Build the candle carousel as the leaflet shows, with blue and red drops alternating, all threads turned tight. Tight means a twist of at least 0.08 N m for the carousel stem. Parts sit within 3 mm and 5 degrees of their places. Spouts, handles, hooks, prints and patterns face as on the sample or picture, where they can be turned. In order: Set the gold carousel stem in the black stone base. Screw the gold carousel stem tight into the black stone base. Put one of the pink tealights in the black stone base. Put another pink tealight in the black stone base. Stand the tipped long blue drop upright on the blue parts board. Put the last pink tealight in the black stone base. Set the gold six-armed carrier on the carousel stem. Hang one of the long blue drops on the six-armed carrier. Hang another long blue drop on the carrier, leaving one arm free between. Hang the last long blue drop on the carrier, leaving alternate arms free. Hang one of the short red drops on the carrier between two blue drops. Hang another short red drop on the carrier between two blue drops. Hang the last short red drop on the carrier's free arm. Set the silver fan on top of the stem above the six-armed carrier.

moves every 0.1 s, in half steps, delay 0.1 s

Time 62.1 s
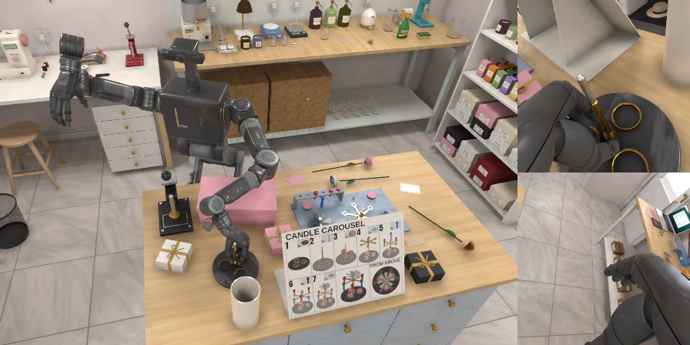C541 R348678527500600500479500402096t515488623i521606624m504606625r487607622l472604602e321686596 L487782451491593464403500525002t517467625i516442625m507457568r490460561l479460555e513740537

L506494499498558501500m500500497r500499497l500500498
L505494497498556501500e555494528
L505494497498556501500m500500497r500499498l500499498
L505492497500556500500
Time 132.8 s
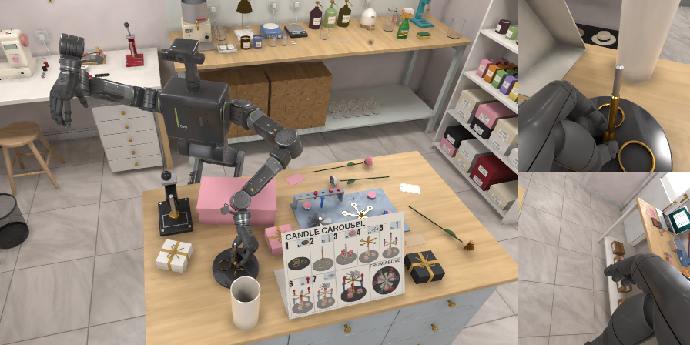C541 R348678527500600500479500402096t515488623i521606624m504606625r487607622l472604602e321686595 L487783450459579454426500568003t516468623i516444625m507455562r490458556l478458551e535722548

L503496501500532500500
L503496501500520500500
hold
hold
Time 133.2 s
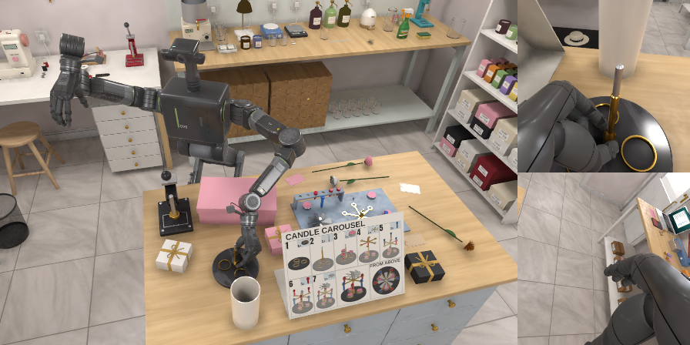C541 R348678527500600500479500402096t515488623i521606624m504606625r487607622l472604602e321686595 L487783450451579463440500580003t516468623i516444625m507455562r490458556l478458551e538723551

L501496502501512502500
L503498501503526501500
L502498499502534499500
L502496499500532500500
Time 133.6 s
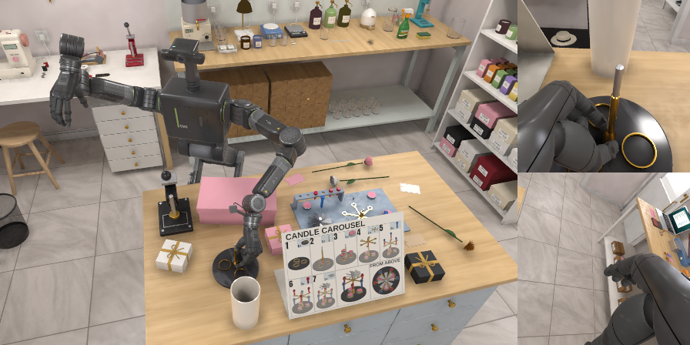C541 R348678527500600500479500402096t515488623i521606624m504606625r487607622l472604602e321686595 L487783450447579470450500587003t516468623i516444625m507455562r490458556l478458551e539722551

L503496501498518501500
hold
L502496504500500500500
hold
hold
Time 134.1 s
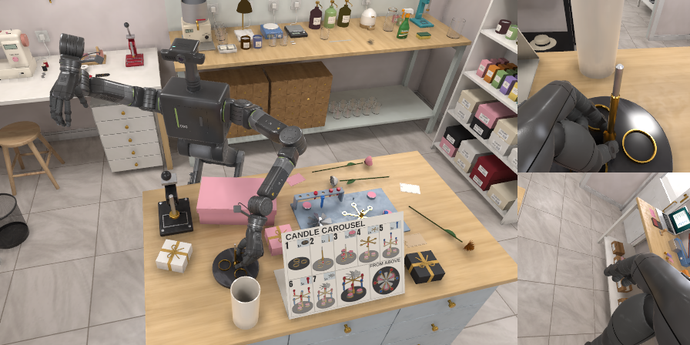C541 R348678527500600500479500402096t515488623i521606624m504606625r487607622l472604602e321686595 L487783450443579476461500592003t516468623i516444625m507455562r490458556l478458551e539722552

L501498502503512501500
L502498499502526499500
L502496499500532500500
L502496499500532500500
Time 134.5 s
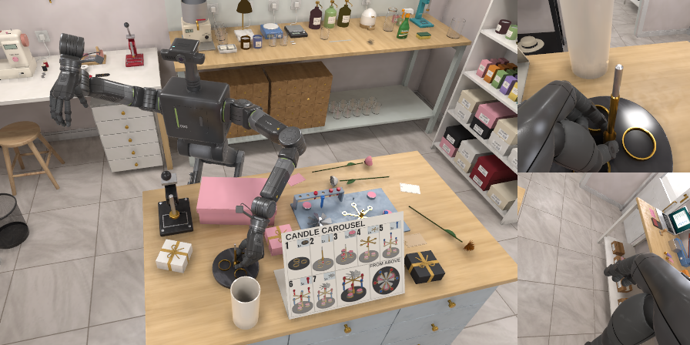C541 R348678527500600500479500402096t515488623i521606624m504606625r487607622l472604602e321686595 L487783450441579483472500596003t516468623i516444625m507455562r490458556l478458551e539722551

L502496499501522502500
hold
hold
hold
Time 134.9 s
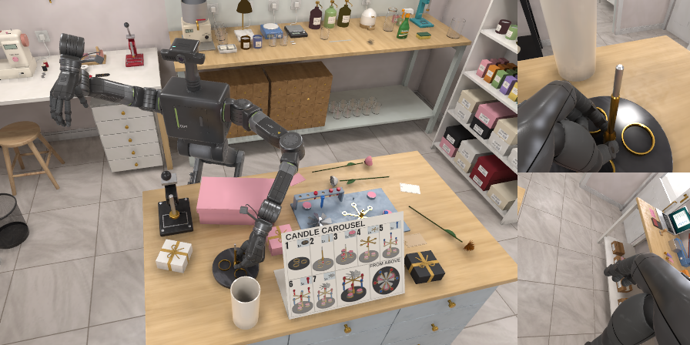C541 R348678527500600500479500402096t515488623i521606624m504606625r487607622l472604602e321686595 L487783449439579491484500599003t516468623i516444625m507455562r490458556l478458551e539729551

L501496502500512500500
L502496499500526500500
L501496497500534500500
L501496497500532500500
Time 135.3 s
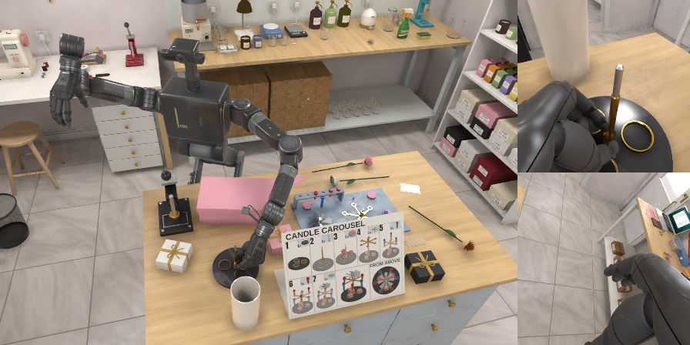C541 R348678527500600500479500402096t515488623i521606624m504606625r487607622l472604602e321686595 L487783449439579498496500600003t516468624i516444625m507455562r490458556l478458551e538732550

L500496500500522500500
hold
hold
hold
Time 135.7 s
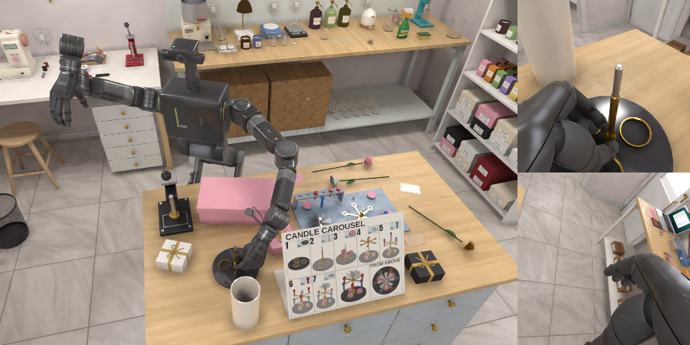C541 R348678527500600500479500402096t515488623i521606624m504606625r487607622l472604602e321686595 L487783449439579505509500600003t516468624i516444625m507455562r490458556l478458551e533736547

hold
Le496484497
Le495474496
Le494470497
Le493474495
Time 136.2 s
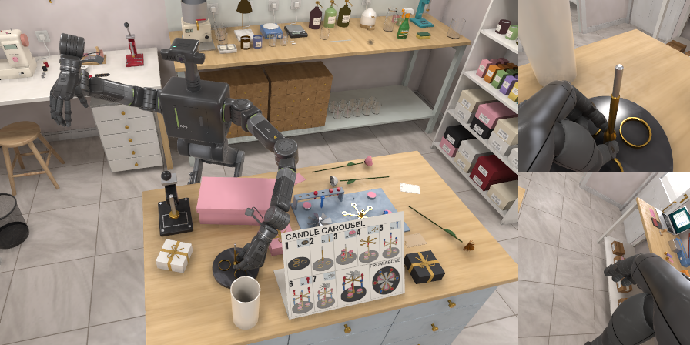C541 R348678527500600500479500402096t515488623i521606624m504606625r487607622l472604602e321686595 L487783449439579505509500600003t516468624i516444625m507455562r490458556l478458551e533733547

Le491472496
Le490474494
Le488472495
Le488476495
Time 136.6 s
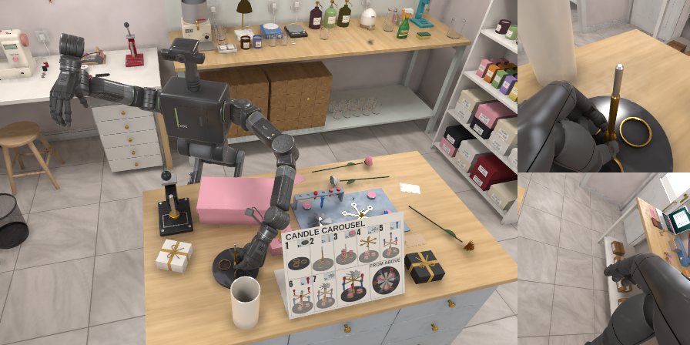C541 R348678527500600500479500402096t515488623i521606624m504606625r487607622l472604602e321686595 L487783449439579505509500600003t516468624i516444625m507455562r490458556l478458551e532728546

hold
hold
hold
L502496504500498500500t500489497i502511496
Lt500499500i500501500
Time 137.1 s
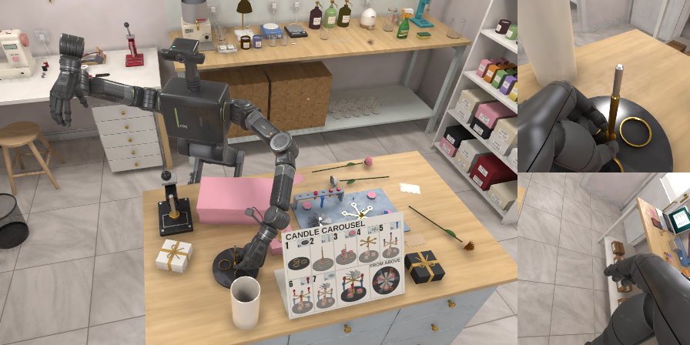C541 R348678527500600500479500402096t515488623i521606624m504606625r487607622l472604602e321686595 L487783449439579505509500600003t516468624i516444625m507455562r490458556l478458551e530724545

Lt500501500i500499500
Lt500501500i500499500
Lt500502499i500499499
L499498503500496500500t500502500i500498500
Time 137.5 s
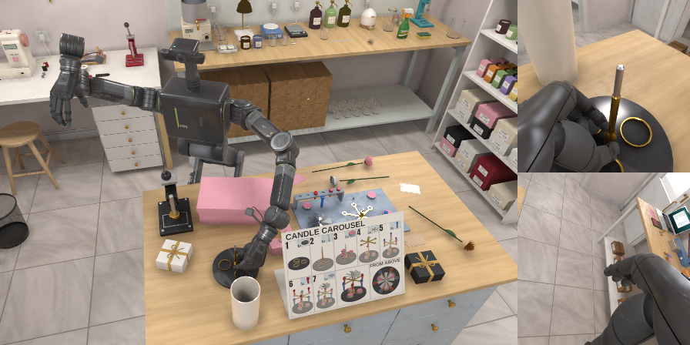C541 R348678527500600500479500402096t515488623i521606624m504606625r487607622l472604602e321686595 L487783449439579505508500600006t516470624i516441625m507455562r490458556l478458551e531724545

L500498504500484500500t500504500i499497500
L499496507500474500500t500502500i499497500e518476513
L498494505500474500500t500501500i499496500m500501503r500501502l500501502
L497496506498480501500i500496500m500501505r500500503l500502504
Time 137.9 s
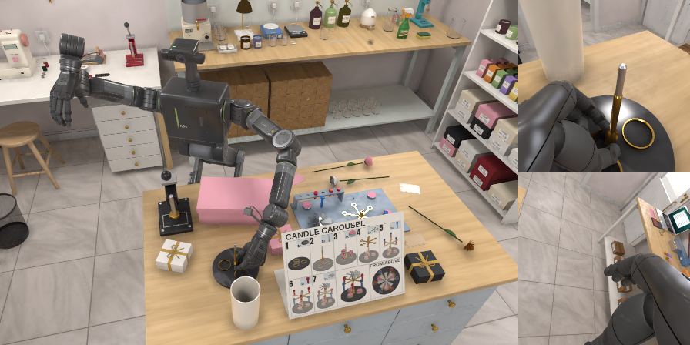C541 R348678527500600500479500402096t515488623i521606624m504606625r487607622l472604602e321686595 L488783449439579499497499600011t516473624i516439625m507455562r490458556l478458551e533721547

L497498504500484500500m500503505r500501503l500501503e502486504
L499498503500486500500i500498500m499500506r500501507l501501505
L499498503500486500500t499500501l501501504
L498498505500488500500i499498501m500499504
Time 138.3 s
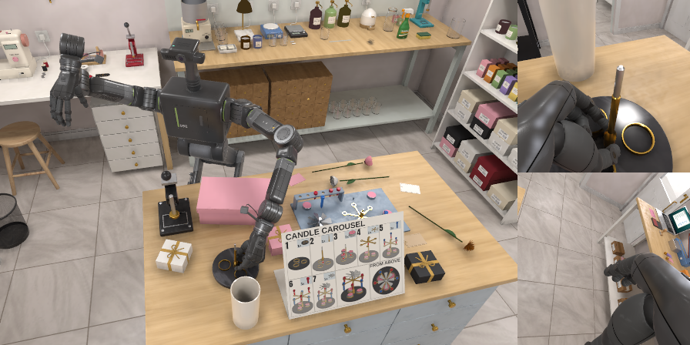C541 R348678527500600500479500402096t515488623i521606624m504606625r487607622l472604602e321686595 L487783449439579491485500599011t516473624i516435625m507458568r490459560l478460555e534717548

L500498504500488500500
L502500504499486498500m500500502l500500501e489478497
L499496503500486500500m500500502r500500501e490480498
L498496505502486499500
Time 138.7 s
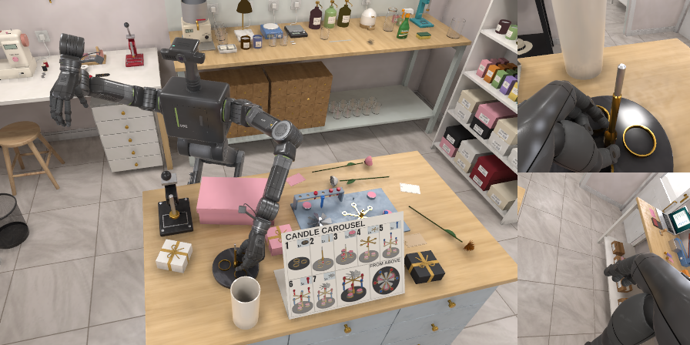C541 R348678527500600500479500402096t515488623i521606624m504606625r487607622l472604602e321686595 L488783450440579485475500597013t515473625i515433626m507457572r490459564l478461558e532712548

L497496504500486500500
L496496505500484500500
L498498505500482500500
L498496505500480500500m500500501l501500501
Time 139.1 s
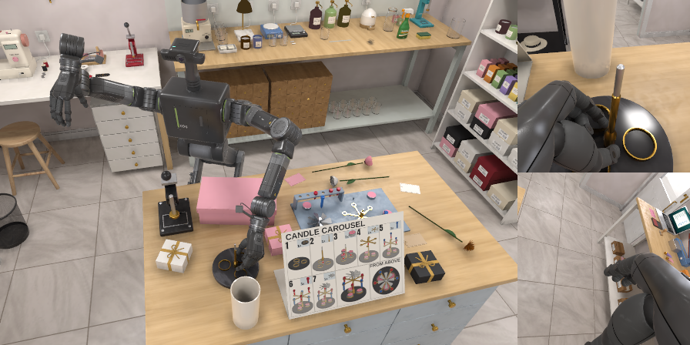C541 R348678527500600500479500402096t515488623i521606624m504606625r487607622l472604602e321686595 L487783450442579479466499594013t515473625i515433626m507457573r490459565l478461559e531709548

L499498503500480500500
L499498503498480501500
L499498503498480501500e516526505
L499496503500482500500e513524504
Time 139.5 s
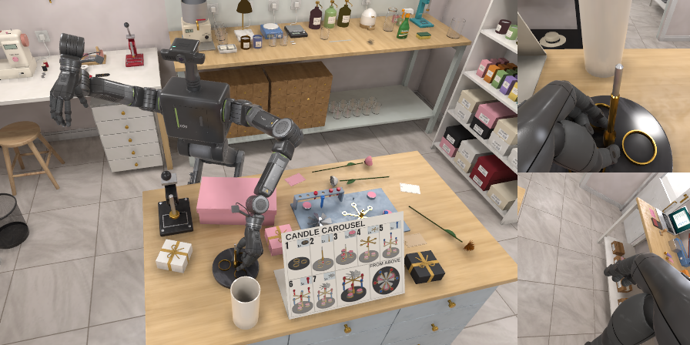C541 R348678527500600500479500402096t515488623i521606624m504606625r487607622l472604602e321686595 L487783450446579471453500588013t515473625i515433626m507457574r490459565l479461560e534711549

L499496503500482500500
Re500500500 L498498505500474500500e504524498
L495498507500452500500r500500501e492532489
L493496508500430500500e470534473
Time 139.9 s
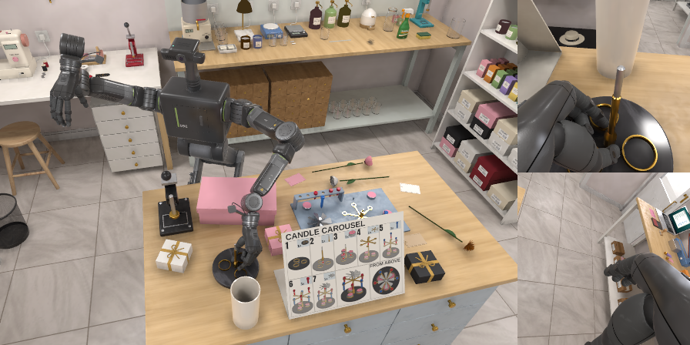C541 R348678527500600500479500402096t515488623i521606624m504606625r487607622l472604602e321686595 L487783450451579463440500580013t515473625i515433626m507457574r490459565l479461560e536716550

L490496507500420500500
L489498508500424500500
L491500509499438498500i500502499
L494498505499458498500i500501499
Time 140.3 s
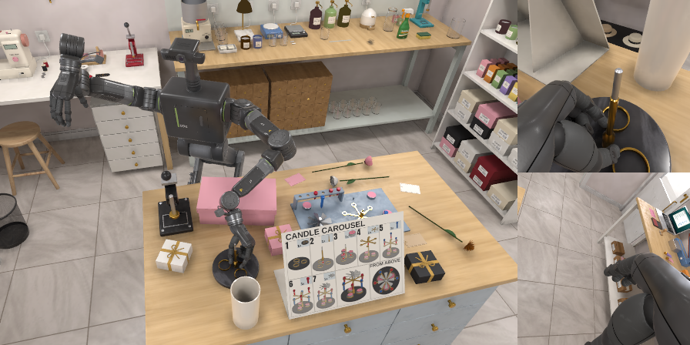C541 R348678527500600500479500402096t515488623i521606624m504606625r487607622l472604602e321686595 L487783450475579444408499539012t515473625i515433626m507457574r490459566l479461560e526721543

L497500504502478499500
hold
Lt501502500
hold
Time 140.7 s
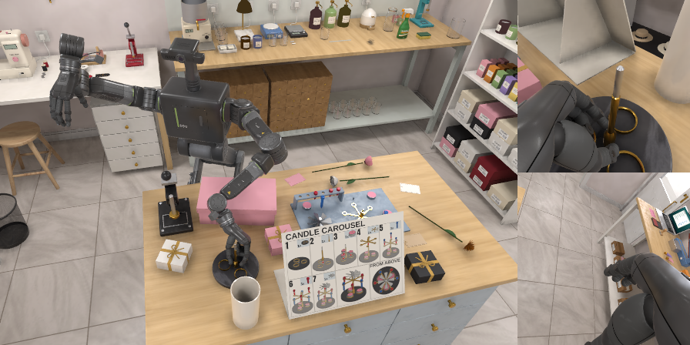C541 R348678527500600500479500402096t515488623i521606624m504606625r487607622l472604602e321686595 L487783451488579440402500520011t515471624i515434625m507457574r490459566l479461560e519722539

Lt501500500
Lt500496500i500503500
L500498500500498500500
Li500504500
L501496502500500500500t500501500i500504500
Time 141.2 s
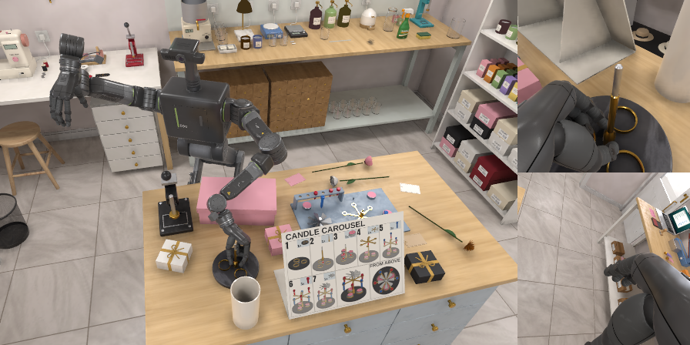C541 R348678527500600500479500402096t515488623i521606624m504606625r487607622l472604602e321686595 L487783451488579440402500520007t515469624i515436625m507457574r490459566l479461560e519722539

L502496504498502501500i500504500
Li500504500
L503498501500512500500i501504500
L504498500500526500500i501504500e527492513
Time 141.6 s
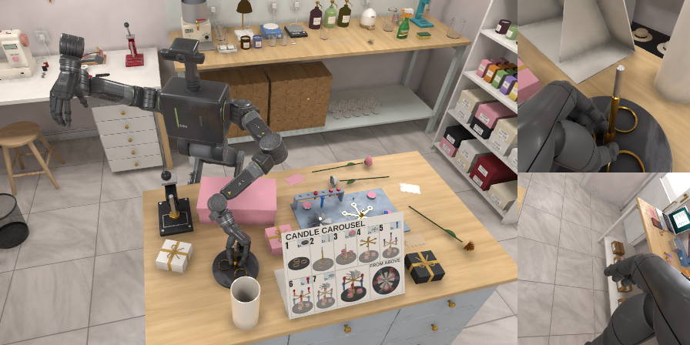C541 R348678527500600500479500402096t515488623i521606624m504606625r487607622l472604602e321686596 L487783451487579440402500521006t515470624i516441625m507457574r490459566l479461560e520722539

L504498500500536500500t500495499i500504499r500500499
L504496500500538500500t501486496i502512495m500500497r500500497l500500498
L503496501500528500500t502478493i503519492
Lt502478492i504520491m500500497r500500497l501500497
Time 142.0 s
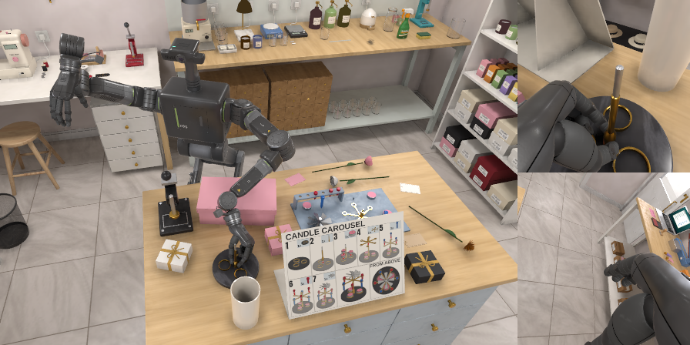C541 R348678527500600500479500402096t515488623i521606624m504606625r487607622l472604602e321686595 L487783451473579445410500544003t516469624i516443625m507457573r490459565l479461559e527721543

L499496503t502478492m500500497r500500497
Li504520491m500500497l501499497
Lm500500497r500500497
L499496503500502500500m500500497l500500498
Lm500500497r500499497l500500498
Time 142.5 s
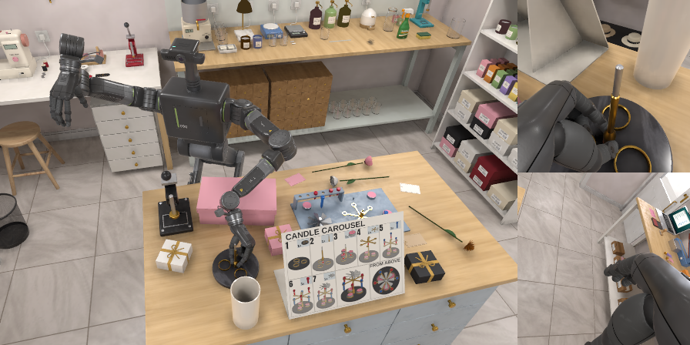C541 R348678527500600500479500402096t515488623i521606624m504606625r487607622l472604602e321686595 L487783451471579446411500546002t515468624i516443625m507456569r490459561l479460555e529721544

L501496502498512501500
L503496501498526501500m500500497r500499497l500499498
L504496500500536500500
L504496498500538500500e529498521
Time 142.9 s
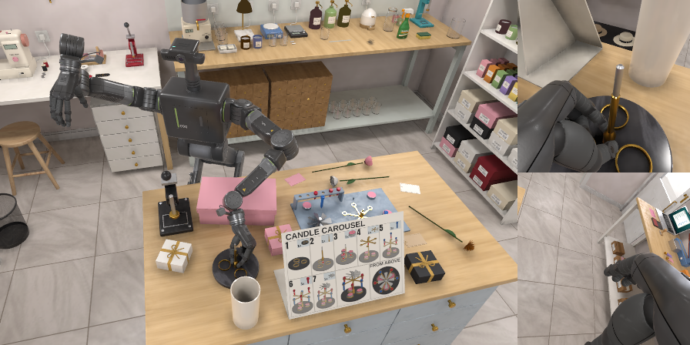C541 R348678527500600500479500402096t515488623i521606624m504606625r487607622l472604602e321686595 L487783451466579448416500554002t515467624i516443625m507456566r490459558l479460553e531722546

L504496500500528500500m500499498r500499499l500499499
hold
L501496502
hold
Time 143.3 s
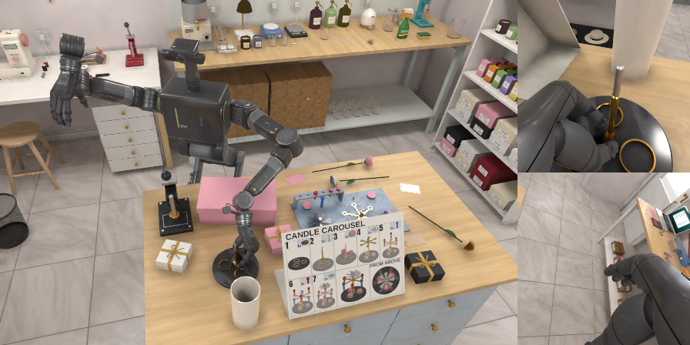C541 R348678527500600500479500402096t515488623i521606624m504606625r487607622l472604602e321686595 L487783450457579456428500570003t515468624i516444625m507455563r490458557l478458551e536721549

hold
hold
hold
L502494504
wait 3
L501494502500516500500
L502494499500532500500
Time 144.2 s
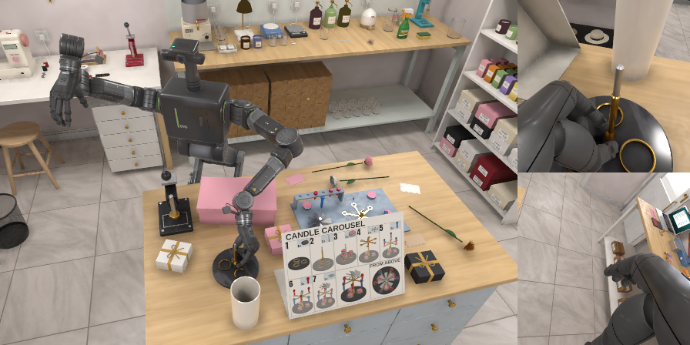C541 R348678527500600500479500402096t515488623i521606624m504606625r487607622l472604602e321686595 L487783450457579456428500569003t515468624i516443625m507455563r490458556l478458551e536721549

L504496498500538500500
L504494498498536501500e509492509
L503494501498524501500
L501494502
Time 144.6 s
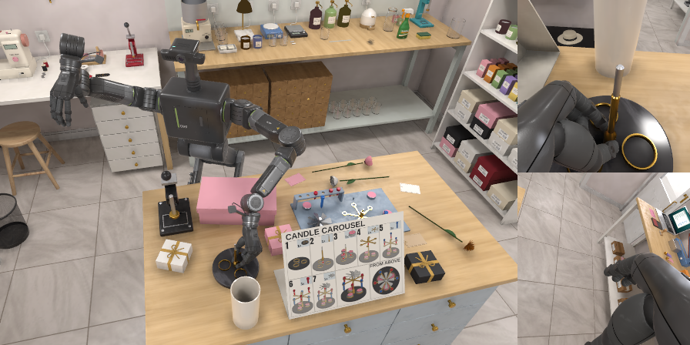C541 R348678527500600500479500402096t515488623i521606624m504606625r487607622l472604602e321686596 L487783450448579467446499584003t516468624i516444625m507455563r490458556l478458551e538721551

hold
hold
L501496502500516500500
L500496500500532500500e504506503
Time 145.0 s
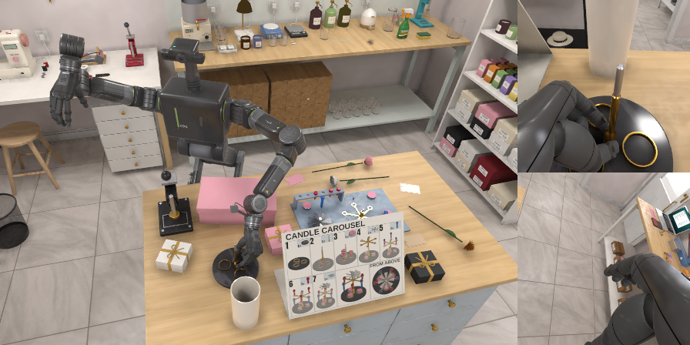C541 R348678527500600500479500402096t515488623i521606624m504606625r487607622l472604602e321686596 L487783450447579469450500586003t516468624i516444625m507455563r490458556l478458551e539721551

L502496499500538500500
L501494497500534500500
L499494498498524501500t499478492r499499499
L498494501498512501500
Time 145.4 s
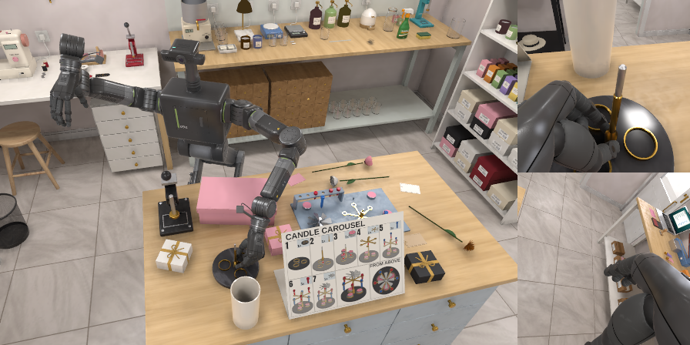C541 R348678527500600500479500402096t515488623i521606624m504606625r487607622l472604602e322686595 L488783450441579483470499596003t517468624i516444625m507455563r490458556l478458551e539723551

Lt499479492i503518492
L497494504t499484495i503513495l500500499
Lt500482494i503515494
L497494504500504500500t500478492i503519492
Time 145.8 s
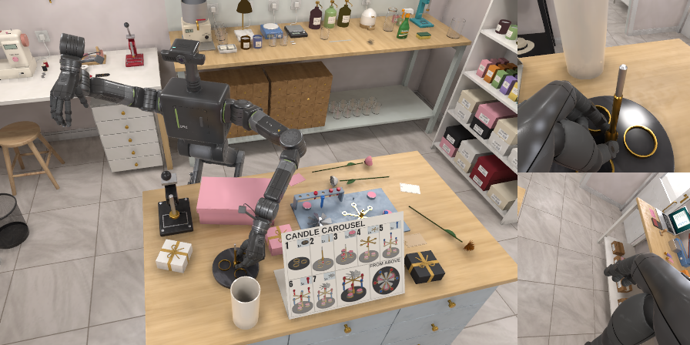C541 R348678527500600500479500402096t515488623i521606624m504606625r487607622l472604602e322686595 L488783450440579485475500597003t516468624i516444625m507455563r489457556l478458551e539725551

L496494502500514500500
L497494499500524500500i504520491
L496494497500530500500t502479492
L495496498498528501500
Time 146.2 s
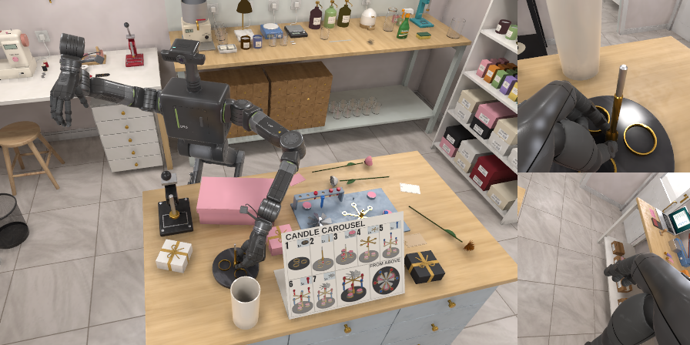C541 R348678527500600500479500402096t515488623i521606624m504606625r487607622l472604602e322686595 L488783450439579491484499599002t515467624i516444625m507455563r489457556l478458550e539729551

hold
L495494503
hold
hold
L495494503500514500500
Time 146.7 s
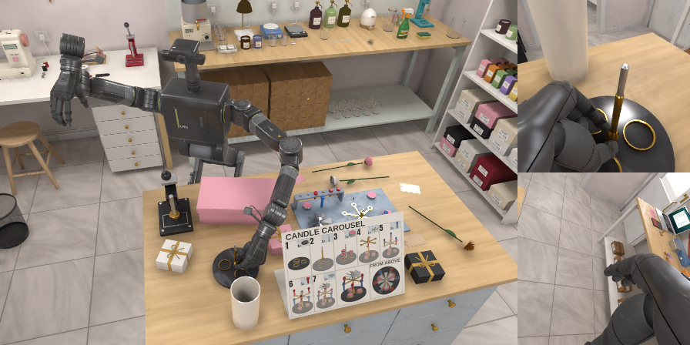C541 R348678527500600500479500402096t515488623i521606624m504606625r487607622l472604602e322686595 L488783449438579497496500600002t515467624i516444625m507455563r489457556l478458550e538733550

L496494500500524500500
L495494498500530500500
L494494501499528498500
L494494501500518500500
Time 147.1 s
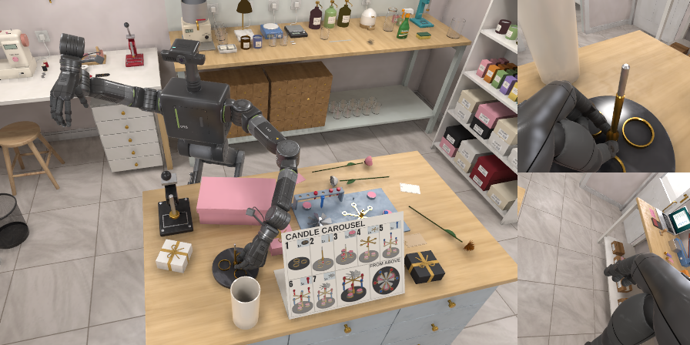C541 R348678527500600500479500402096t515488623i521606624m504606625r487607622l472604602e322686595 L488783449438579506509500600002t516467624i516444625m507455563r489457556l478458550e534736547

L495494503500508500500
hold
hold
Li503515493
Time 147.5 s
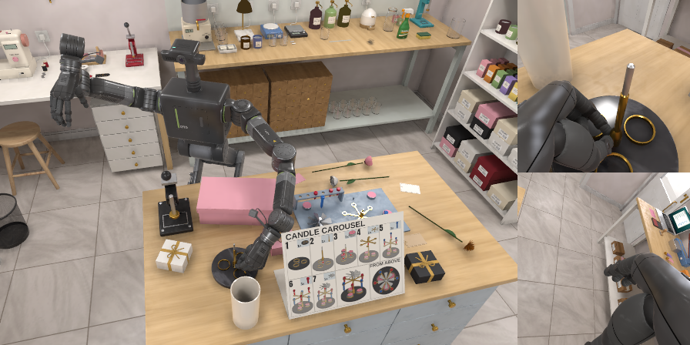C541 R348678527500600500479500402096t515488623i521606624m504606625r487607622l472604602e322686595 L489783449439579510517500599000t512458621i517449623m507455562r489457556l478458550e530738545

Lt504494498i502510496l500500501
Lt504496499i501507497m500500502r500501501
L492498506502498499500t504505502i500498500m499501505r500501502
Lt503513504i498488502m499501509r501503506l501502504
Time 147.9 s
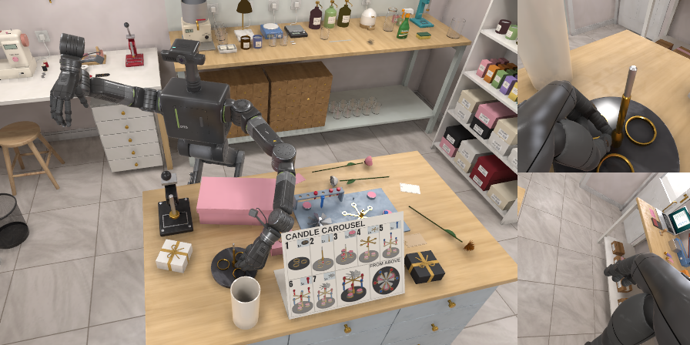C541 R348678527500600500479500402096t515488623i521606624m504606625r487607622l472604602e321686595 L488782449439579510517500599000t512457621i517449623m507455563r490457556l477458551e530738545

Lt503515503i498485502m500501506r500502506l501502505
Lt503516503i498485502m500500503
Lt503511501i499493500m500500502r500500502
Lt501504500i500498500m500500502r500500502l500500502
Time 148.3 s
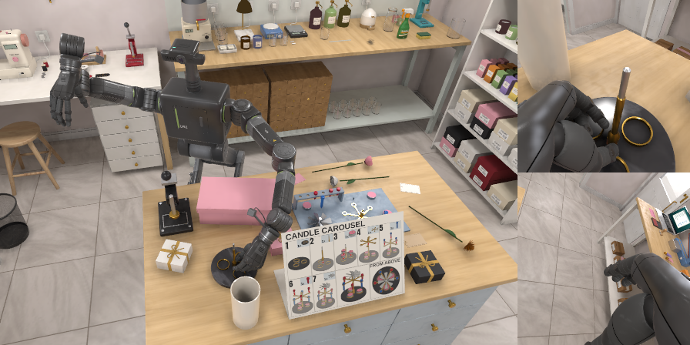C541 R348678527500600500479500402096t515488623i521606624m504606625r487607622l472604602e322686595 L487782449439578510516500599013t515473624i515433625m506456571r490460562l478460556e530737545

Lt500499500i500501500m500500502r500500502
Lt499497500m500500502r500500502
Lr500500502l501500502
L500496504499488498500
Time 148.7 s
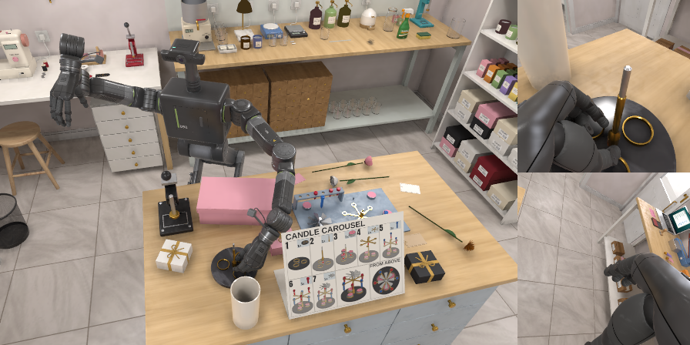C541 R348678527500600500479500402096t515488623i521606624m504606625r487607622l472604602e322686595 L487783449439579510516500599014t515474624i515433625m506457573r490460565l478460558e530737545

L497496506499472498500m500500501e535476524
L494496510500460500500t500499500l500501501
L492498511500456500500
L491500509500458500500t501499500
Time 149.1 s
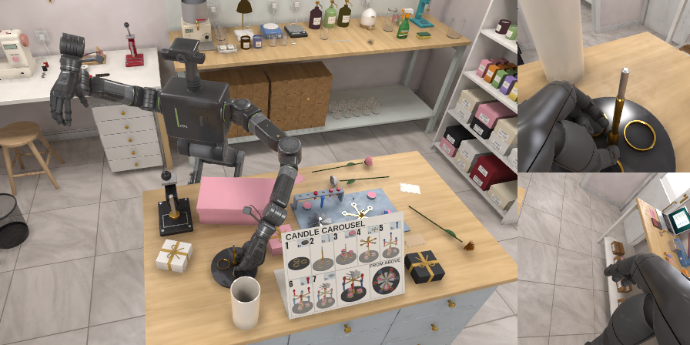C541 R348678527500600500479500402096t515488623i521606624m504606625r487607622l472604602e321686596 L487782450439579497495500600013t514473624i515433625m507457574r490460566l479461559e536733549

L495496507500462500500
L497496506501464502500
L499498507501466502500e496462502
L499498507500466500500e501492502
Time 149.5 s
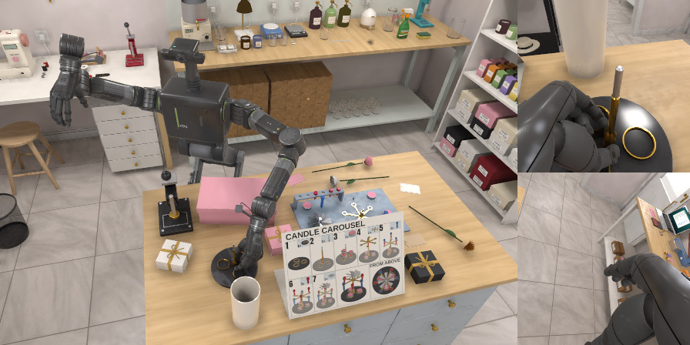C541 R348678527500600500479500402096t515488623i521606624m504606625r487607622l472604602e321686595 L486783450442579481469500595012t515473624i515433625m507457574r490460566l478461560e539723551

L498498505500466500500
L499496503498468501500e502518499
L499494503498480501500
L501496502
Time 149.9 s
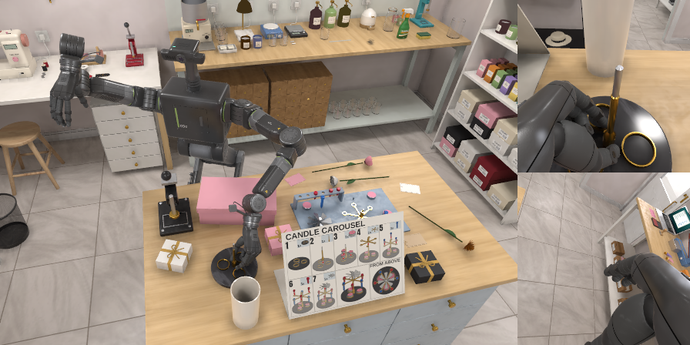C541 R348678527500600500479500402096t515488623i521606624m504606625r487607622l472604602e321686595 L486783451447579469449500586012t515473624i515433625m507457574r490460566l478461560e539723551

hold
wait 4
L498498501
hold
hold
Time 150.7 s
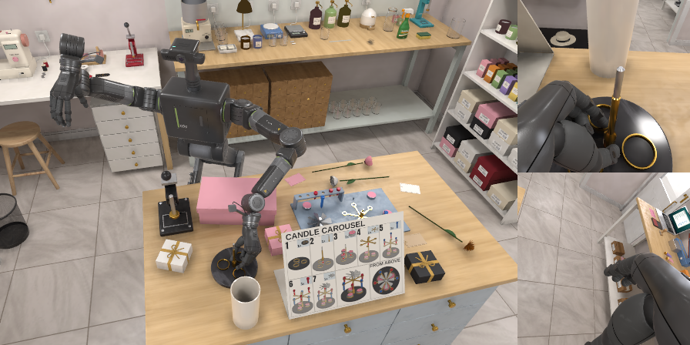C541 R348678527500600500479500402096t515488623i521606624m504606625r487607622l472604602e321686595 L486783450447579468448500585012t515473624i515433625m507457574r490460566l478461560e539723551

L499498503t500499500
Lt500495500i500505500
L498498505500498500500
Lt500495500i500505500
L499496503500500500500t500499500i500502500
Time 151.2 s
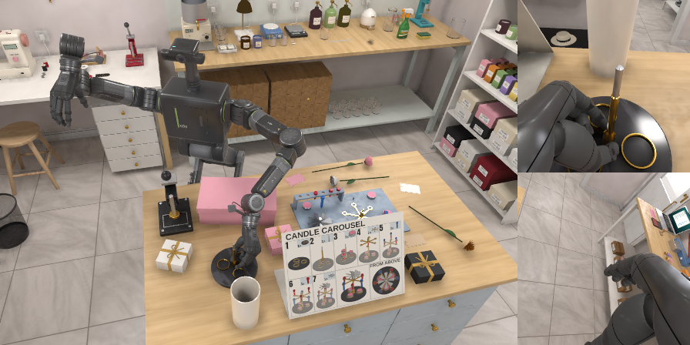C541 R348678527500600500479500402096t515488623i521606624m504606625r487607622l472604602e321686595 L486783451448579467447500585008t515469625i515435626m507457574r490460566l478461560e539723551

Lt501492497i502510497m500500499r500500499l501499499
L501498502500504500500t502480493i504521492m500500497r500500497l501500497
L501498502500514500500t504470487i506531486l501500497
L502498499500524500500t504469486i505527486m500500497r500500497l501500497
